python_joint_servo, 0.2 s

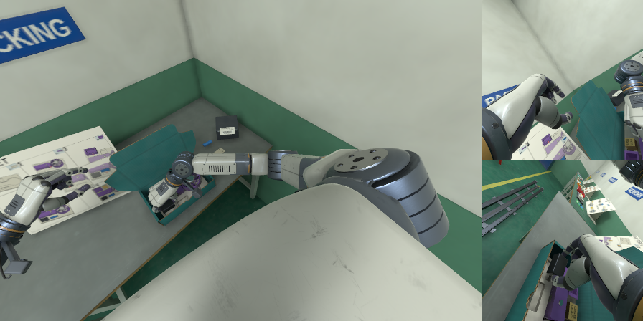R joints 34 20 -61 90 67 -53 -53, 459 63 871, 14 17 -98, -10 98 15, 30, tips 15 15 125, 15 75 125, 6 45 63, -10 43 56, -22 42 51. L joints 11 45 -13 102 128 -43 -76, 539 183 1102, 41 -71 -58, -29 50 -81, 22, tips 15 -21 124, 15 -73 125, 7 -44 74, -10 -40 66, -21 -39 59. Torso joints 819. Base. Camera 107 -42 1518, 45 -33 -83, -60 -80 0
right.servo_j([0.597, 0.349, -1.057, 1.562, 1.172, -0.922, -0.922])
right.gripper.move(0.030)
right.move_thumb(0.015, 0.015, 0.125)
right.move_index(0.015, 0.075, 0.125)
right.move_middle(0.006, 0.045, 0.063)
right.move_ring(-0.010, 0.043, 0.056)
right.move_little(-0.022, 0.042, 0.051)
left.servo_j([0.195, 0.791, -0.224, 1.785, 2.237, -0.742, -1.328])
left.gripper.move(0.022)
left.move_thumb(0.015, -0.021, 0.124)
left.move_index(0.015, -0.073, 0.125)
left.move_middle(0.007, -0.044, 0.074)
left.move_ring(-0.010, -0.040, 0.066)
left.move_little(-0.021, -0.039, 0.059)
torso.move(0.819)
base.move(0.000, 0.000, 0.000)

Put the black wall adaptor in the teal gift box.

right.servo_j([0.596, 0.332, -1.065, 1.530, 1.157, -0.920, -0.912])
right.gripper.move(0.015)
right.move_thumb(0.015, 0.027, 0.122)
right.move_index(0.016, 0.063, 0.123)
right.move_middle(0.006, 0.044, 0.062)
right.move_ring(-0.010, 0.042, 0.056)
right.move_little(-0.021, 0.041, 0.051)
left.servo_j([0.196, 0.790, -0.224, 1.784, 2.237, -0.743, -1.329])
left.gripper.move(0.023)
left.move_thumb(0.015, -0.022, 0.124)
left.move_index(0.015, -0.072, 0.125)
left.move_ring(-0.010, -0.041, 0.066)
